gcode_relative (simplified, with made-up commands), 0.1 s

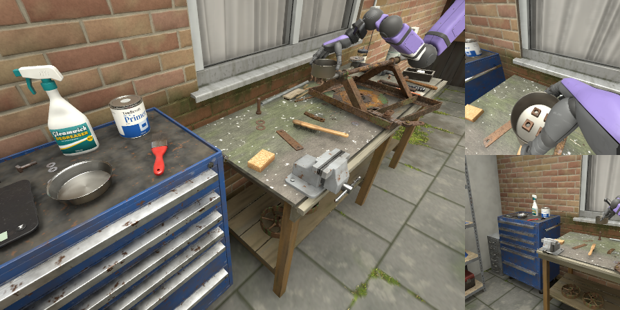R 518 -357 299, 54 7 -84, 13 -99 0, 93, tips 15 -12 121, 21 104 119, 4 97 123, -13 94 120, -28 94 102. Base. Camera 1493 175 601, -51 -62 -59, -75 66 -4

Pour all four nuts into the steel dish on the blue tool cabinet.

G91 G1 X0.0 Y0.0 Z0.0 A0.0 B0.0 C0.0 S82.0
M100 (base) 17.4 0.0 0.0
